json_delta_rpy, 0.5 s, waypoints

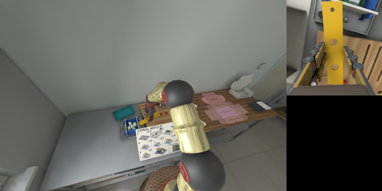R 592 71 1007, -1 2 -100, 91 42 0, 39. Base. Camera 62 184 1834, 71 -8 -70, -10 -99 0

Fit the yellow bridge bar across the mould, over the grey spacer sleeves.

{"arm": {"position": {"x": -8.6, "y": 144.1, "z": -3.1}, "rotation": {"roll": 1.3, "pitch": 1.0, "yaw": -13.6}, "grip": 0.21}, "base": {"forward": -0.1, "left": 0.0, "turn_left": 0.0}}
